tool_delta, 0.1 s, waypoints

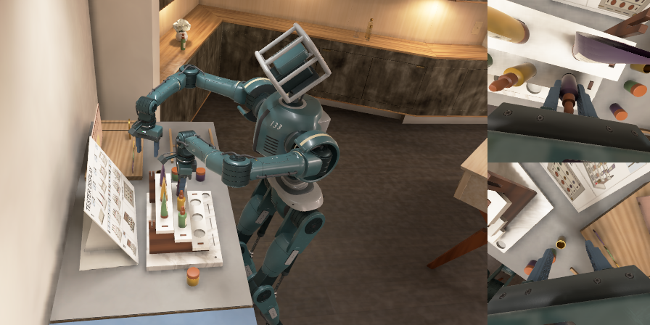R -282 1038 1490, 0 100 0, -96 0 26, 62. L -128 1067 1322, -8 100 -2, -20 0 98, 29. Base. Camera 1188, 6 58 82, 99 -10 0

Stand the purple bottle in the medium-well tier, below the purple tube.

R500499500501500501500 L499500501501496500471 B500500500
